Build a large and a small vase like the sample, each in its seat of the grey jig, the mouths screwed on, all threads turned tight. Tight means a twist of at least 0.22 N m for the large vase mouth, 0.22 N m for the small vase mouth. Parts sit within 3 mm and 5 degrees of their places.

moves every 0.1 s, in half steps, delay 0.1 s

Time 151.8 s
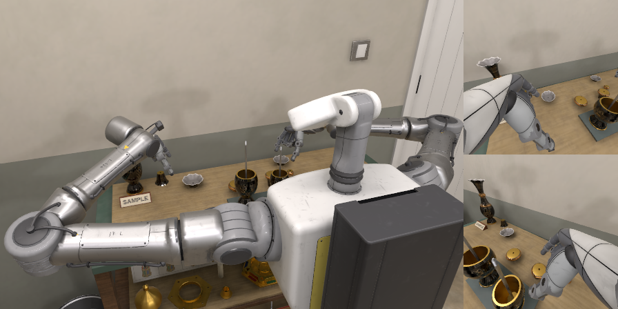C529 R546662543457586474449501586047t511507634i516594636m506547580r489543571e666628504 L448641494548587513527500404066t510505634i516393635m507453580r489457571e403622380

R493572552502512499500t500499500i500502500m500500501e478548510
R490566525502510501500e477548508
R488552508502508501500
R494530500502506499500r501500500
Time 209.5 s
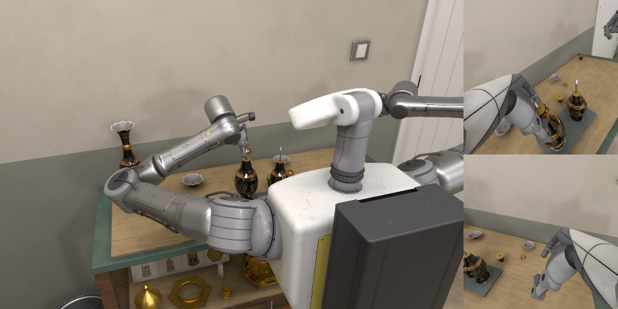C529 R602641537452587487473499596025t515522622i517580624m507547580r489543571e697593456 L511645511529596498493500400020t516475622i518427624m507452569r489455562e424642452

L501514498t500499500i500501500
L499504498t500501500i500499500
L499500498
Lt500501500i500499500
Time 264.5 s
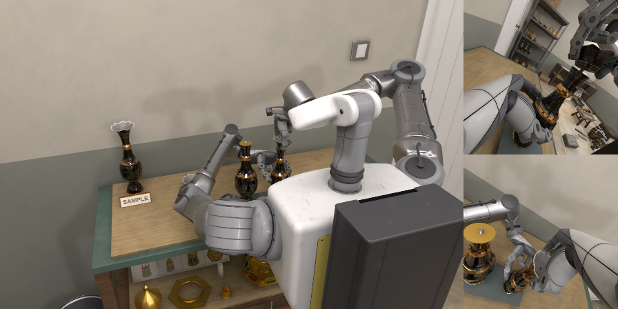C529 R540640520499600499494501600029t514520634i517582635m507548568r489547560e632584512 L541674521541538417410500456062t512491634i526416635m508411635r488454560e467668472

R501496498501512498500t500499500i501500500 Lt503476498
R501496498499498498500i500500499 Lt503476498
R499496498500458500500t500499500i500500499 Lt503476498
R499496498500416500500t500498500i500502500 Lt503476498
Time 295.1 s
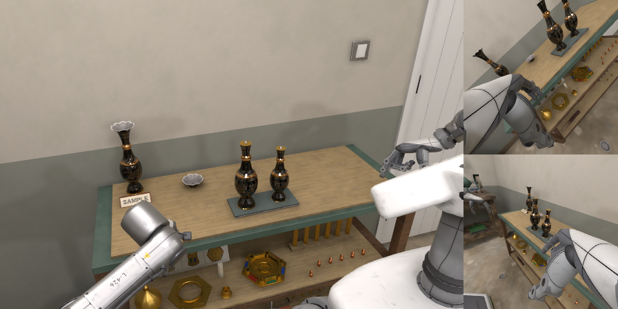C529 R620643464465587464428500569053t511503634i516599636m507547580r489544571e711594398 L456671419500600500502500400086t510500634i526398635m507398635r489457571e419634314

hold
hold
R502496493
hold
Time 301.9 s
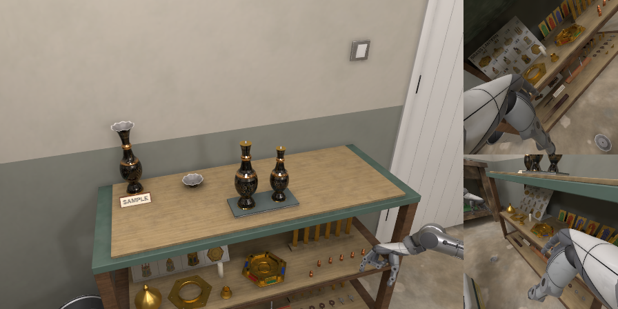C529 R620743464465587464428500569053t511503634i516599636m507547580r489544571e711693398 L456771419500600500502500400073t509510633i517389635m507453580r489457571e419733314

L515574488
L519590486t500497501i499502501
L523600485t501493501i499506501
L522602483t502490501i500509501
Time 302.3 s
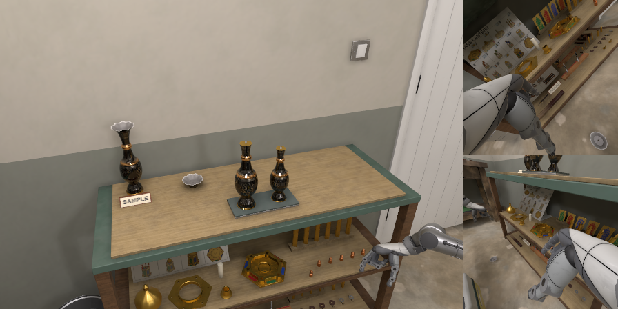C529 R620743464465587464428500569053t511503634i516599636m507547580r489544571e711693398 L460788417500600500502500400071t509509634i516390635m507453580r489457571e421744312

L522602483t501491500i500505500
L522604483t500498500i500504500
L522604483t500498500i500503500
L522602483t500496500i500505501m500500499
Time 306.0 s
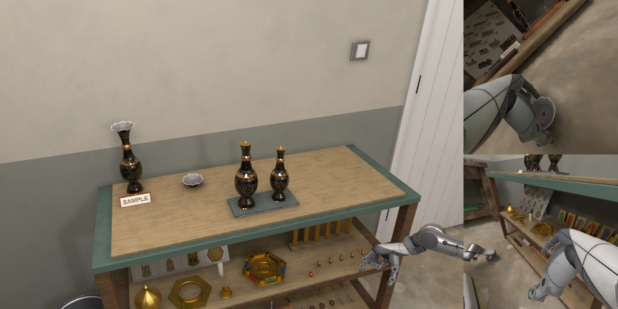C529 R620743464465587464428500569053t511503634i516599636m507547580r489544571e711693398 L474894407500600500502500400049t511494634i517404636m507453580r489457572e466807303

Lt501496500i500504500
Lt501496500i500504500
Lt501496500i500504500
Lt501496500i500504500
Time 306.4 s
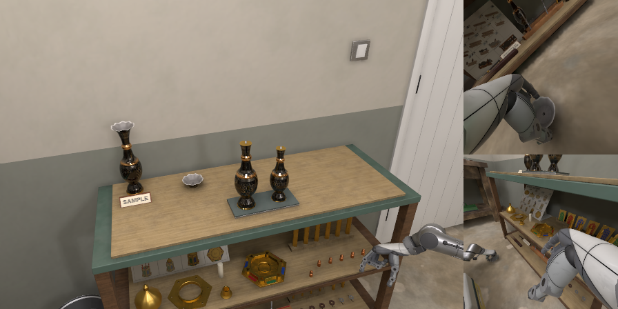C529 R620743464465587464428500569053t511503634i516599636m507547580r489544571e711693398 L474894407500600500502500400042t512489634i517409636m507453580r489457572e466807303

Li500504500
Lt499500500i500501500
Lt500496500i500505500m500500499r500500499
Lt500491499i500509499m500500496r500500497
L500496500t500489499i500511499
L500482500t501488499i501511499m500500497r500500497
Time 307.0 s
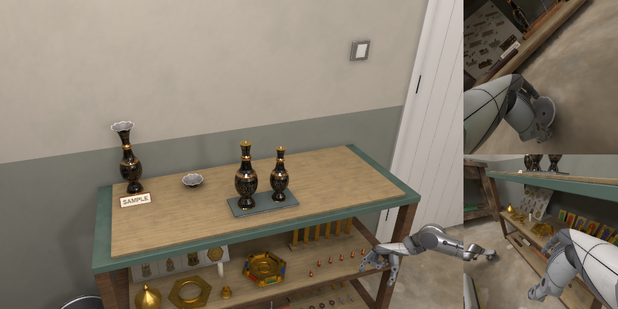C529 R620743464465587464428500569053t511503634i516599636m507547580r489544571e711693398 L474894407500600500502500400039t512488634i516412636m507453579r489457570e466807303

L500464500t500488499i501511499m500500497r500500497
L499448502t500488499m500500497r500500497
L495436504t500488499m500500497r500500497
L491420507t500488499m500500497r500499497e451464497
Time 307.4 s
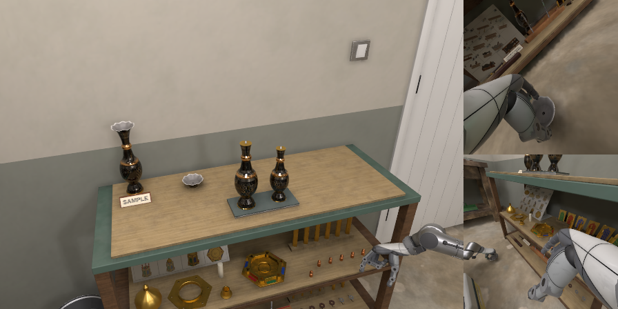C529 R620743464465587464428500569053t511503634i516599636m507547580r489544571e711693398 L474888407500600500502500400037t513487634i517414635m507453574r489457566e463805302

L491406511t500489499m500500497r500499497
L489398511t500489499m500500497r500499497
L487394512t500489499m500500497
L487394512t500488499m500499498r500499498
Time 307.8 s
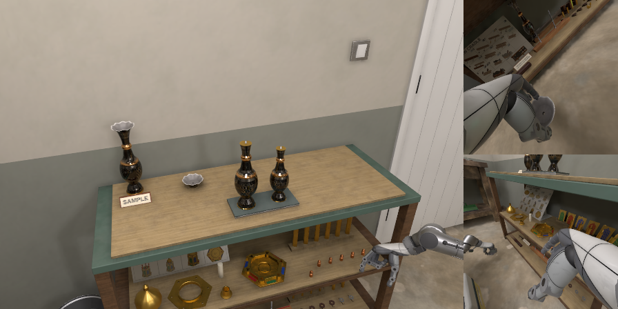C529 R620743464465587464428500569053t511503634i516599636m507547580r489544571e711693398 L472868409500600500502500400037t513487634i517414635m507453571r489456563e453796301

L487396512t500488499m500499498
L487394512t500488499m500499499r500499499
L487394512t500489499r500499499
L487394512t500489499
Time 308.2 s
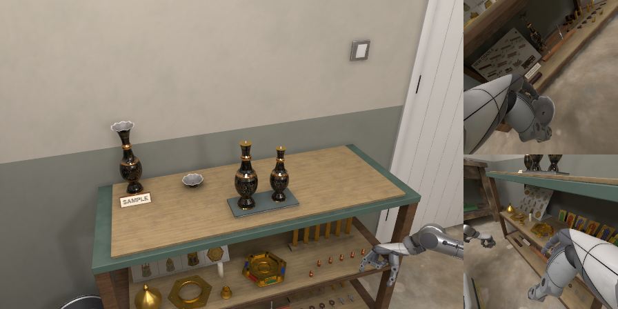C529 R620743464465587464428500569053t511503634i516599636m507547580r489544571e711693398 L469846412500600501502501400038t513486634i517414635m507452568r489454561e443786303

L485394512t500488499
L485394512t500488499
L487394514t500488499e452428528
L487392512t500489499e456424529
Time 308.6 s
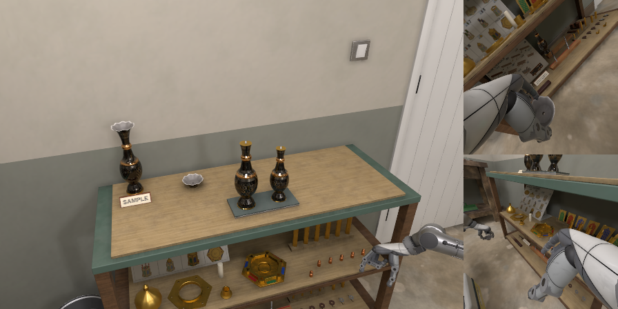C529 R620743464466587464428500569053t511503634i516599636m507547580r489544571e711693398 L466823414500600500502500400038t513486634i517414635m507452568r489454560e433774307

L487392512t500489499
L487394512t500488499
L487394512t500488499
L487394512t500488499
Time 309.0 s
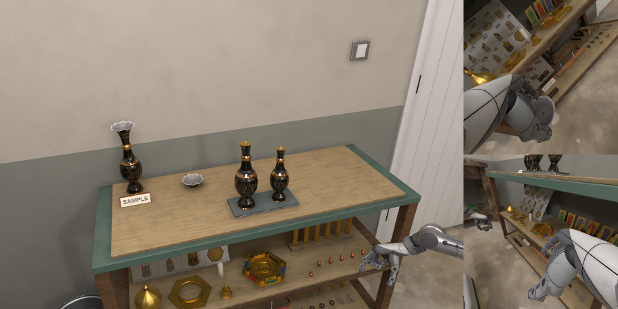C529 R620743464466587464428500569053t511503634i516599636m507547580r489544571e711693398 L463797417500600500502500400038t513486634i517414635m507452568r489454560e423754313

L487396512t500489499
L488406510t500489499
L489418507t500488499
L491436507t500488499
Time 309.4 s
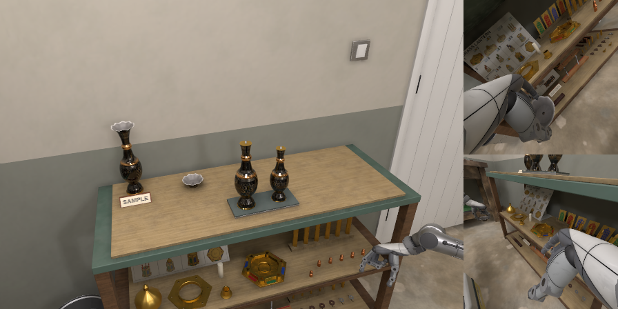C529 R620743464466587464428500569053t511503634i516599636m507547580r489544571e711693398 L461776419500600500501500400038t513487633i517414635m507452568r489454560e419738316

L493454504t499488499
L496474501t499489499
L500490500t499489499
Lt499488499
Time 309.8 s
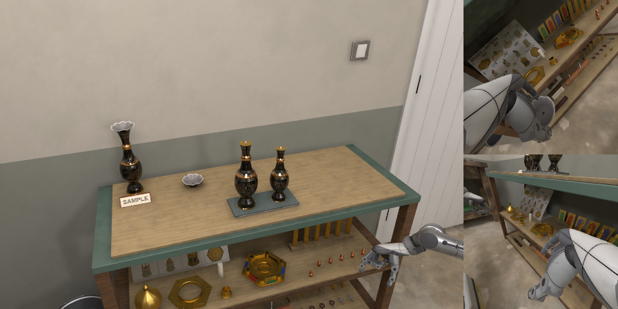C529 R620743464466587464428500569053t511503634i516599636m507547580r489544571e711693398 L460768420500600500501500400038t513487633i517414635m507452568r489454560e419734317

Lt499488499
Lt499488499
R500496500 L499496498t499488499
R500490500e499492502 L499490498t499488499e501492502
R499482498e499484502 L499482498t499489499e501484502
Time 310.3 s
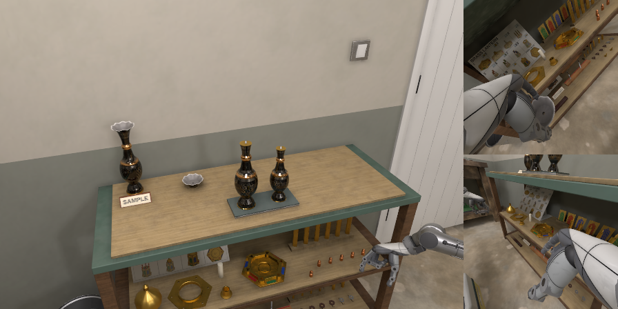C529 R620743464466587464428500569053t511503634i516599636m507547580r489544571e711693398 L460768420500600500501500400038t513486634i517414635m507452568r489454560e419734317

R501474498e501476502 L500476500t499489499e501478502
R501470498e501472502 L502470499t499488499e501474502
R499464498e499466502 L501464498t499488499e501468502
R499458498e499462502 L499458498t499488499e501462502
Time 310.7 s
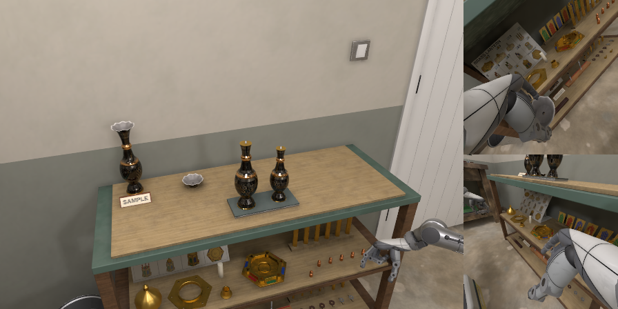C529 R620737464465587464428500569053t511503634i516599636m507547580r489544571e711688398 L460762420500600500501500400038t513487634i517414635m507452568r489454560e419729318

R500452500e499458502 L499452498t499488499e499456502
R502448499e499458502 L499446498t499488499e499452502
R499450498e499460502 L500450500t499489499e499456502
R501458498e499462502 L500456500t499489499e499462504
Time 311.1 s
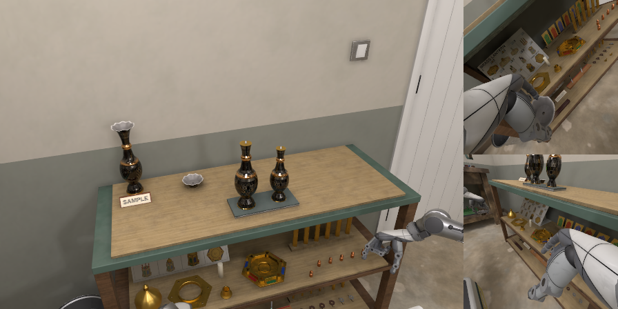C529 R620727464465587464428500569053t511503634i516599636m507547580r489544571e711680398 L460752420500600500501500400038t513487634i517414635m507452568r489454560e419719317

R500464500e499464502 L499464498t499488499e501468502
R500466500e499466502 L501466498t499488499e501468502
R499464498e501468502 L501466498t499488499e501468502
R501462498e501466502 L500462500t499488499e501464502
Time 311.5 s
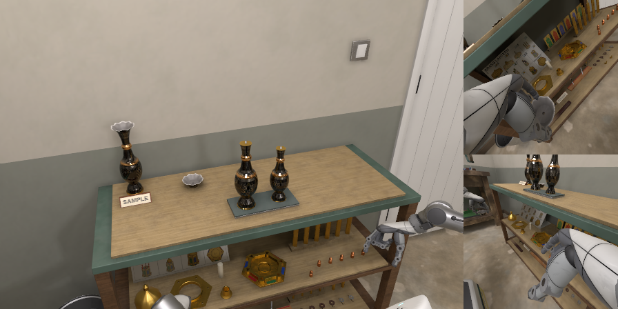C529 R620719464465587464428500569053t511503634i516599636m507547580r489544571e711671398 L460744420500600500501500400038t513486634i517414635m507452568r489454560e419711318

R501460498e501462502 L500460500t499488499e501462502
R500458500e499458502 L499458498t499489499e501460502
R499460498e499460502 L501460498t498489499e501464502
R499460498e499462502 L499460498t498488499e501464502
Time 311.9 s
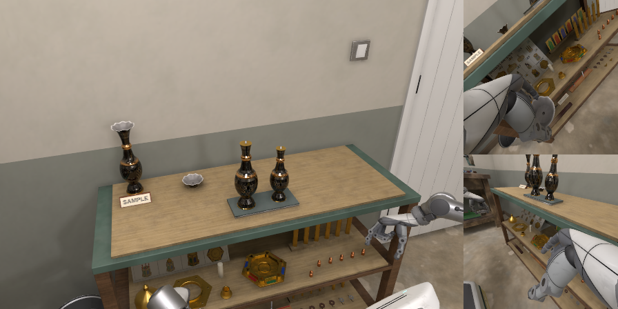C529 R620710464465587464428500569053t511503634i516599636m507547580r489544571e711663397 L460735420500600500501500400038t513487633i517414635m507452568r489454560e419702318

R501460498e501464502 L499460498t498488499e501464502
R502456499e501460502 L499456498t498488499e501460502
R502454499e499456502 L502452499t498488499e499456504
R499458498e499460502 L502458499t498488499e501462502
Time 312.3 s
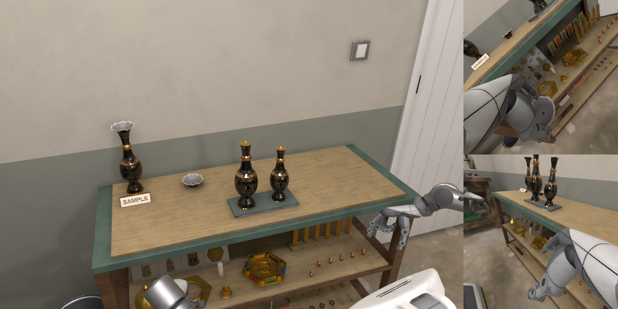C529 R620700464465587464428500569053t511503634i516599636m507547580r489544571e711652397 L460725421500600500501500400038t513487634i517414635m507452568r489454560e419691318

R499460498e499462502 L499462498t498488499e501464502
R499462498e499464502 L499460498t498488499e501464502
R499462498e499466502 L499462498t498488499e501466502
R501466498e501468502 L499466498t498488499e501468502
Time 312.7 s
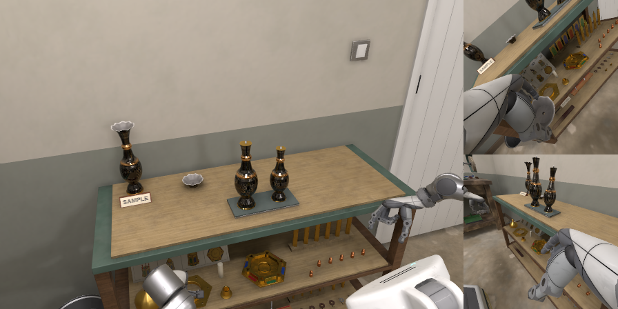C529 R620693464465587464428500569053t511503634i516599636m507547580r489544571e711646397 L460718421500600500501500400038t513487634i517414635m507452568r489454560e419685318

R502462499e501464502 L499464498t498488499e501466502
R501460498e499460504 L501460498t498488499e501464502
R499456498e499458504 L501456498t498488499e501460502
R499454498e499456502 L499452498t498488499e499456502
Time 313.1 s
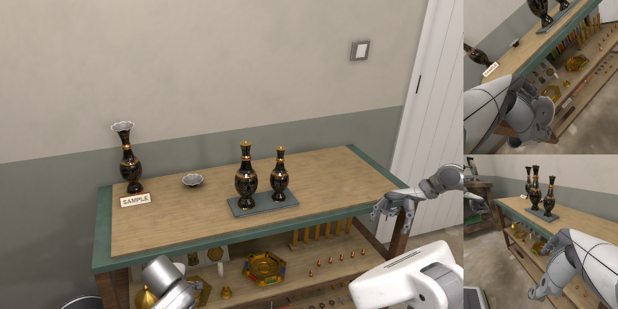C529 R620684464466587464428500569053t511503634i516599636m507547580r489544571e711635397 L460709420500600500501500400038t513487634i517414635m507452568r489454560e419675317

R499456498e499460502 L499456498t498488499e499458504
R501460498e499464502 L499460498t498488499e499464504
R502466499e499466504 L502464499t498488499e501468504
R500462500e499462504 L502460499t498488499e501464504
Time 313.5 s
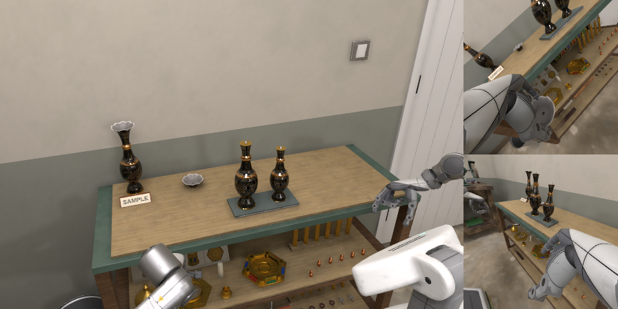C529 R620676464466587464428500569053t511503634i516599636m507547580r489544571e711629397 L460701420500600500501500400038t513487634i517414635m507452568r489454560e419668317

R499458498e499458502 L499456498t498488499e501460502
R501456496e499460502 L499456496t498488499e501460502
R501456498e499462502 L499458498t498488499e501462502
R501462498e499462504 L501462498t498488499e501464504
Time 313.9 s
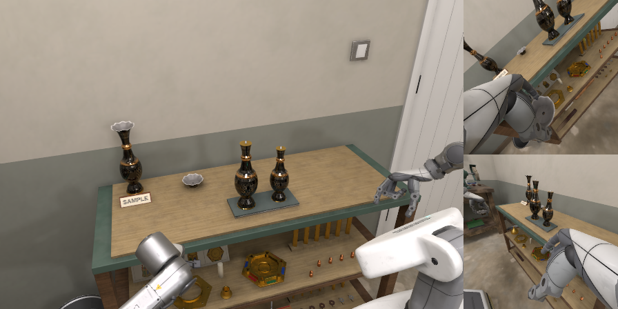C529 R620667464466587464428500569053t511503634i516599636m507547580r489544571e711620397 L460692420500600500501500400038t513487634i517414635m507452568r489454560e419660317

R499458498e499460504 L501458498t498488499e501460502
R499456498e499456504 L499454498t498488499e501458502
R499452498e499456502 L499452498t498488499e499456504
R499456498e499460502 L499458498t497488499e499462504
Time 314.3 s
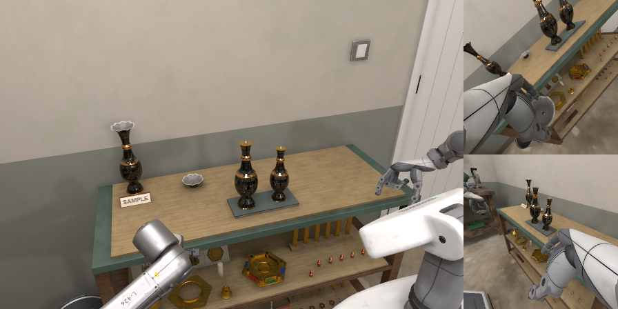C529 R620658464466587464428500569053t511503634i516599636m507547580r489544571e711611397 L460683420500600500501500400038t513487634i517414635m507452568r489454560e419651317

R502460499e499464502 L501462498t497488499e499464504
R502466499e499466504 L501464498t497488499e501468502
R501462498e499464504 L499462498t497488499e501466502
R499464498e499462504 L499464498t497488499e501466502
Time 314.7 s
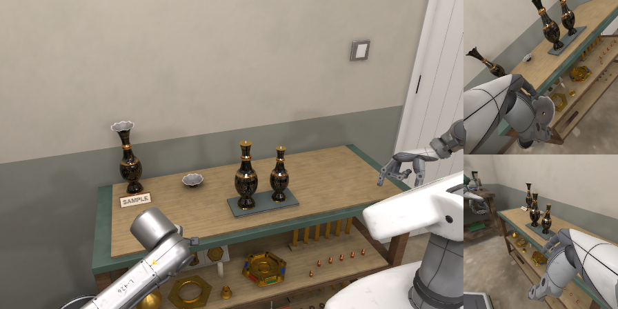C529 R620650464466587464428500569053t511503634i516599636m507547580r489544571e711603397 L460675420500600500501500400038t513487634i517414635m507452568r489454560e419642317

R499468498e499462504 L501468498t497488499e501468502
R499474498e499470504 L501474498t497488499e501476504
R501480498e499480502 L499480498t497488499e501484504
R501488498e499490502 L499488498t497488499e499490502
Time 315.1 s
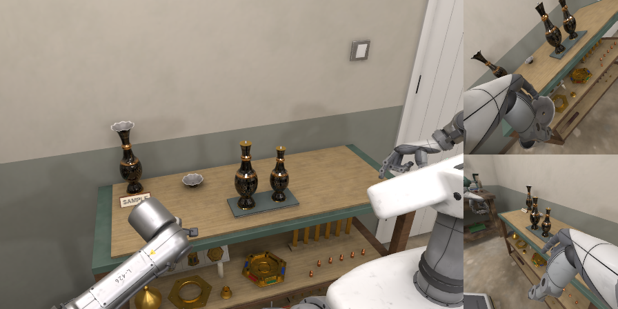C529 R620644464466587464428500569053t511503634i516599636m507547580r489544571e711595398 L460669420500600500501500400038t513487634i517414635m507452568r489454560e419635317

Lt497488499
R499496498 Lt497488499
Lt497488499
Lt497488499
Lt497488499
Lt497488499
Lt497488499 B506500500
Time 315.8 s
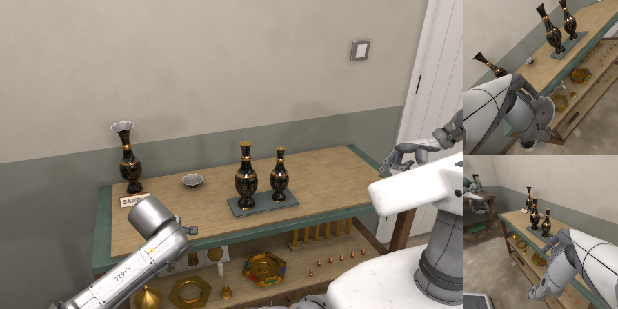C529 R620643464466587464428500569053t511503634i516599636m507547580r489544571e711593398 L460668420500600500501500400038t513487634i517414635m507452568r489454560e419634317

Lt497488499 B516499500
Lt497488499 B527499500
Lt497488499 B536498500
Lt497488499 B544498500
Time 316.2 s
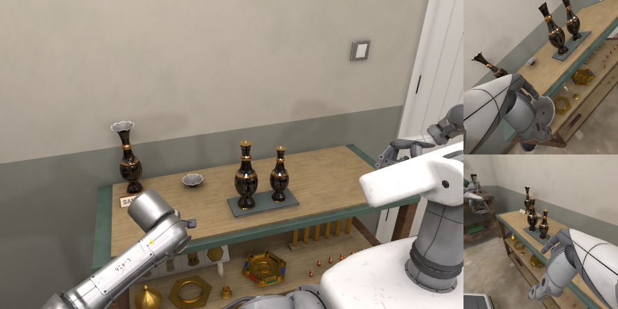C529 R618643472465587464428500569053t511503634i516599636m507547580r489544571e709593404 L458668428500600500502500400038t513487634i517414635m507452568r489454560e417634324

Lt497488499 B551498500
Lt497488499 B555498500
Lt497488499 B558497500
Lt497488499 B558497500
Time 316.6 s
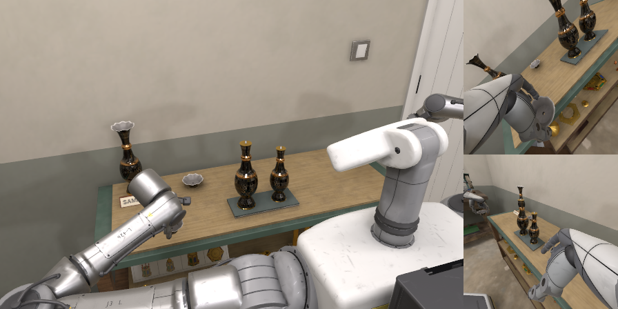C529 R613643494466587464428500569053t511503634i516599636m507547580r489544571e704593425 L452668451500600500501500400038t513487634i517414635m507452568r489454560e412634344

Lt497488499 B556498500
Lt496488499 B553498499
Lt496488499 B547498499
Lt496488499 B540498500
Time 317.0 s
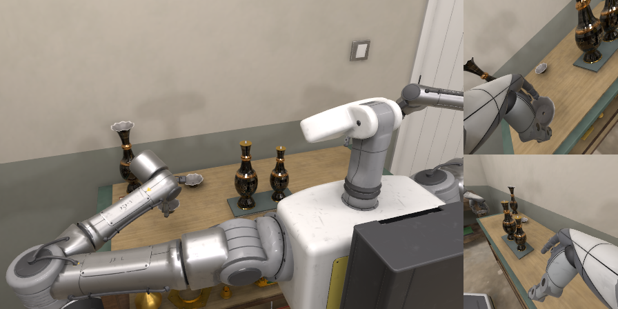C529 R607643520466587464428500570053t511503634i516599636m507547580r489544571e698593453 L446669476500600500501500400038t512487634i517414635m507452568r489454560e405634373

Lt496488499 B531498500
Lt496488499 B521499500
Lt496488499 B510500500
Lt496488499
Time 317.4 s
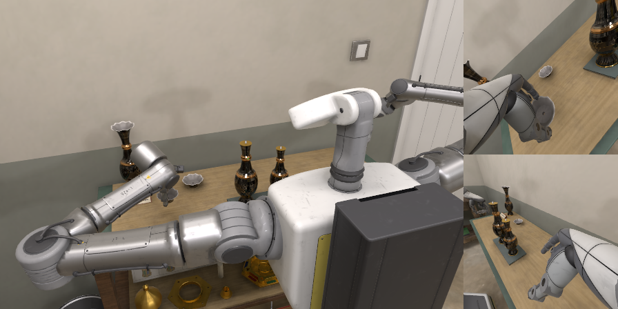C529 R605644530465587464428500569053t511503634i516599636m507547580r489544571e696593461 L444668486500600500501500400038t512487634i517414635m507452568r489454560e403633381

Lt496488499
Lt496488499
Lt496488499
Lt496488499
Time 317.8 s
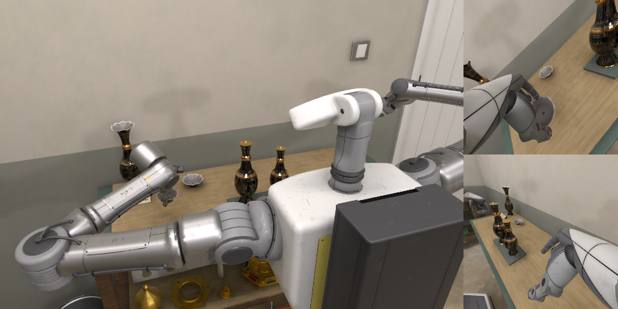C529 R605643529465587464428500570053t511503634i516599636m507547580r489544571e695593462 L444668485500600500501500400038t512487634i517414635m507452568r489454560e403634382

Lt496488499
Lt496488499i501510500
Lt496488499
Lt496488499
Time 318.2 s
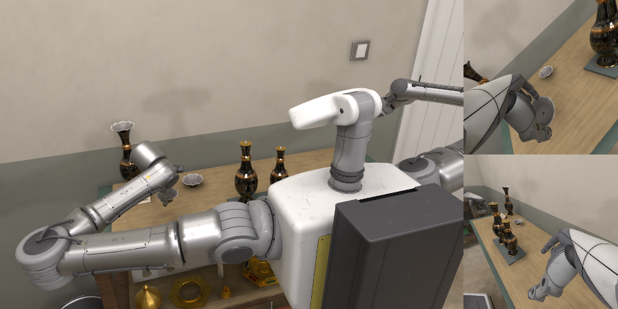C529 R605643529465587464428500570053t511503634i516599636m507547580r489544571e695593462 L444668485500600500501500400038t512487634i517414635m507452568r489454560e403634382

Lt496488499i501511499
L499486498t496488499
L501468498t496488499
L508448500500502500500t496488499
L515432502500506500500t496488499
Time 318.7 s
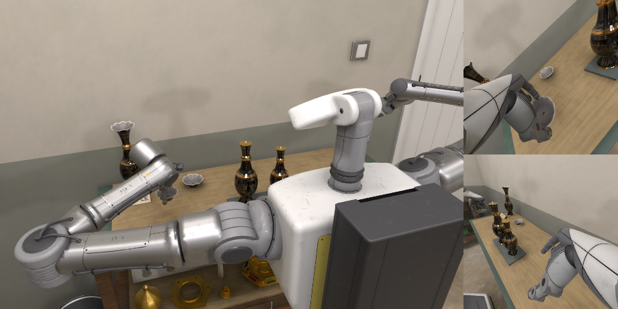C529 R605643529465587464428500570053t511503634i516599636m507547580r489544571e695593462 L444665485500600500501500400038t512487634i518414635m507452568r489454560e403632383

L529420509500508500500t496488499
L544414515500510500500t496488499
L557416519500510500500t496488499
L564422522499510498500t497488499
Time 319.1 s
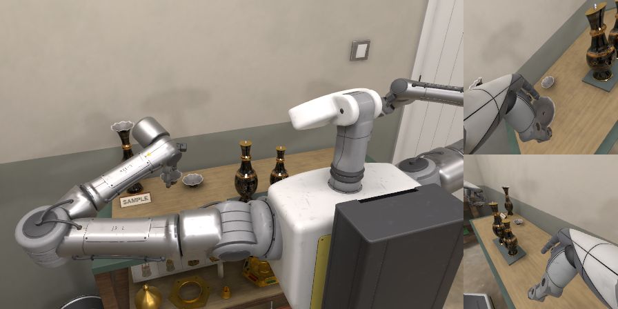C529 R605643529466587464428500570053t511503634i516599636m507547580r489544571e695593462 L450649488500600500496500400038t512487634i518414635m507452568r489454560e402624391

L570428522499510498500t497488499
L575432523500510500500t497488499
L580436526500510500500t497488499
L582442527501510498500t497488499
